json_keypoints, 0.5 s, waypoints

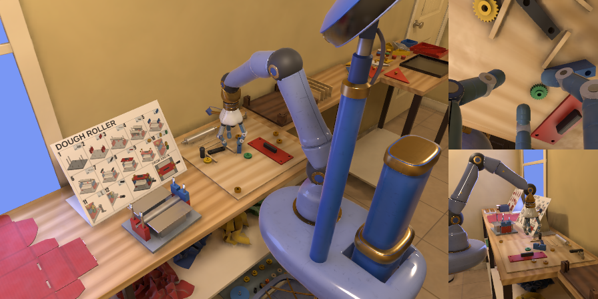R 500 -10 99, 0 -1 -100, 0 -100 1, 47, tips 0 -31 147, 27 16 146, -27 16 147. Base. Camera -396 796 909, 62 -53 -58, -66 -75 -1
{"arm": {"points": [499.4, -9.1, 219.3, 500.1, 23.0, 99.0, 499.8, -43.6, 99.7], "thumb": [0.0, -31.4, 146.5], "index": [27.0, 15.6, 146.2], "middle": [-27.0, 15.9, 146.6]}, "base": [0.0, 0.0, 0.000]}

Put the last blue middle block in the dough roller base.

{"arm": {"points": [520.6, -80.5, 195.2, 542.5, -55.5, 75.2, 499.8, -106.4, 75.2], "index": [26.2, 15.2, 146.2], "middle": [-26.3, 15.4, 146.6]}, "base": [0.1, 0.1, 0.000]}
